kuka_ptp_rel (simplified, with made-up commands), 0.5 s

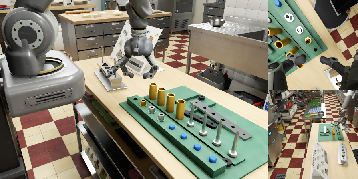R joints 19 28 39 129 -42 39 -106, 452 115 997, 0 0 -100, -77 64 0, 37, tips 0 -32 157, 30 125 157, 0 29 160, -30 125 157. Torso joints 869. Base. Camera -19 -650 1375, 46 78 -44, 86 -51 0

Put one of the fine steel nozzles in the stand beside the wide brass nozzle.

PTP_REL {A1 4.62, A2 5.94, A3 -9.48, A4 1.59, A5 -5.80, A6 -9.77, A7 -0.12}
GRIP(37.4)
